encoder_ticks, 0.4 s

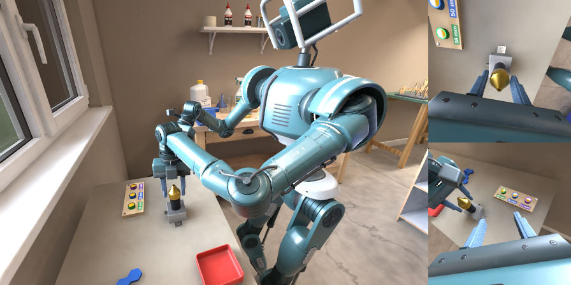R joints 17 35 -16 128 -132 79 1, 460 -155 162, 56 47 -69, 64 -77 0, 60. L joints 65 12 -70 85 -117 102 149, 470 14 98, 1 1 -100, -99 12 -1, 47. Torso joints 462. Base. Camera 501 592 526, -26 -88 -41, -96 29 -1
2246,2451,1870,3504,551,2950,2060,60,2790,2183,1257,3016,720,3208,3744,47,462,0,0,2048

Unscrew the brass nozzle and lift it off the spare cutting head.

2246,2451,1870,3504,550,2950,2060,60,2835,2203,1189,3022,775,3159,3209,47,462,0,0,2048
